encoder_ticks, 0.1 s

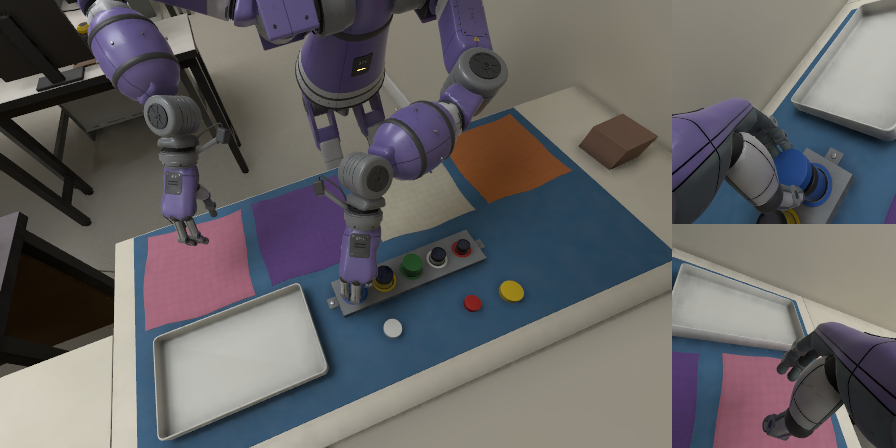R joints 59 123 -63 131 -133 35 -97, 328 -486 138, 0 1 -100, 84 -54 0, 50, tips 15 14 125, 24 79 126, 6 79 126, -10 40 66. L joints 101 -14 -85 61 44 -65 51, 544 -242 87, 0 1 -100, -87 49 0, 41, tips 15 -19 124, 24 -75 125, 7 -74 125, -10 -43 56. Torso joints 412. Base. Camera 773 -317 674, -52 13 -84, 37 93 -9
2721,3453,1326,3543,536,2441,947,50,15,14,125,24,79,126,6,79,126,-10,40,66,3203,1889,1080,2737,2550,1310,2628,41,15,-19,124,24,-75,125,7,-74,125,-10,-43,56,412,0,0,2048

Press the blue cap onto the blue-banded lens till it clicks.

2721,3453,1326,3543,536,2440,947,50,15,14,125,24,79,126,6,79,126,-10,41,66,3191,1887,1077,2727,2542,1328,2625,26,18,-55,112,21,-54,120,6,-56,119,-10,-43,56,412,0,0,2048
